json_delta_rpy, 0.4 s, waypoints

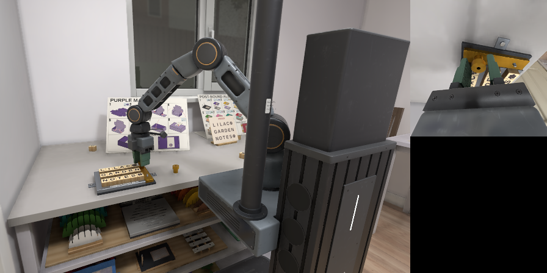R 394 339 789, -1 0 -100, -92 -39 1, 34. Base. Camera -454 525 1119, 85 -47 -26, -48 -88 3

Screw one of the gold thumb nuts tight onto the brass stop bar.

{"arm": {"position": {"x": -0.3, "y": -0.1, "z": 0.1}, "rotation": {"roll": 0.6, "pitch": -0.6, "yaw": 49.8}}}
